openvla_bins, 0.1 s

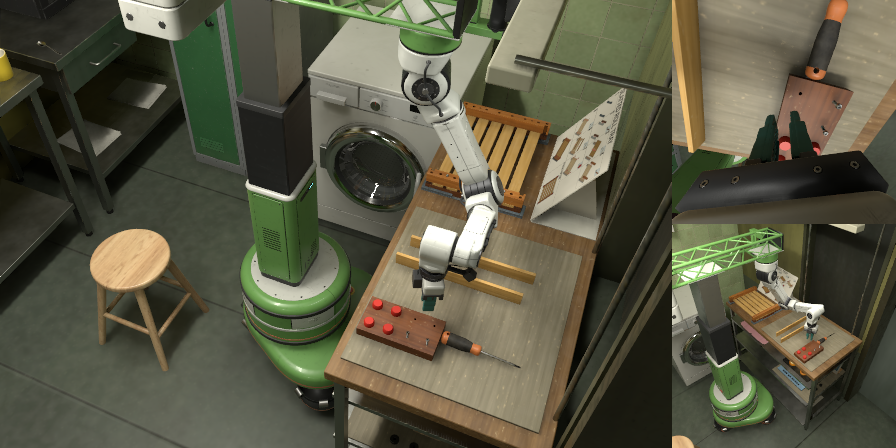R 231 197 1660, 0 67 74, 1 74 -67, 20. Base. Camera 2311, -1 -68 -73

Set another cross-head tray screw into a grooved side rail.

117 140 120 128 126 127 53 128 128 128
